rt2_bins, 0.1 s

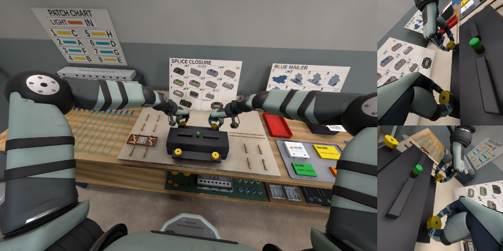R 562 -81 103, -1 0 -100, 47 88 -1, 12, tips 12 23 104, 13 59 105, 5 36 56, -9 34 50. L 563 81 103, 1 1 -100, -68 73 0, 13, tips 14 -21 104, 12 -56 105, 6 -37 55, -8 -34 50. Base. Head 6 49. Camera 132 8 583, 65 7 -75, 10 -99 0

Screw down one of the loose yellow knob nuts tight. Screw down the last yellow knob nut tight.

0 128 128 128 127 128 86 255 128 128 128 128 128 128 128 128 127 128 129 127 128 128 128 127 128 86 255 127 128 128 128 128 128 128 128 127 128 128 127 128 128 128 128 128
